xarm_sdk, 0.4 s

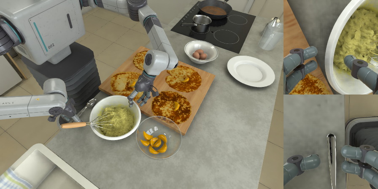R 380 -272 12, 0 0 -100, -100 2 0, 27, tips 0 -22 129, 12 21 131, -12 21 131. L 609 -64 89, -16 -39 -91, -34 -84 42, 39, tips 0 28 146, 12 -28 147, -12 -28 147. Camera 883 -449 761, -33 52 -79, 84 54 0
right.set_servo_cartesian([380.4, -272.1, 11.9, 179.9, 0.0, -90.9])
right.set_gripper_position(181)
right.move_thumb(0.0, -22.4, 129.4)
right.move_index(11.5, 21.5, 130.8)
right.move_middle(-11.5, 21.5, 130.8)
left.set_servo_cartesian([609.2, -63.6, 89.2, 155.0, 0.2, -22.0])
left.set_gripper_position(262)
left.move_thumb(0.0, 28.4, 145.9)
left.move_index(11.5, -27.6, 146.8)
left.move_middle(-11.5, -27.6, 146.8)

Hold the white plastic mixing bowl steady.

right.set_servo_cartesian([380.2, -271.9, -1.2, 180.0, 0.0, -90.8])
right.set_gripper_position(182)
right.move_thumb(0.0, -21.8, 129.1)
right.move_index(11.5, 21.3, 131.0)
right.move_middle(-11.5, 21.3, 131.0)
left.set_servo_cartesian([606.4, -69.7, 75.7, 155.0, 0.1, -22.0])
left.set_gripper_position(145)
left.move_thumb(0.0, 18.1, 145.9)
left.move_index(11.5, -19.1, 146.8)
left.move_middle(-11.5, -19.1, 146.8)
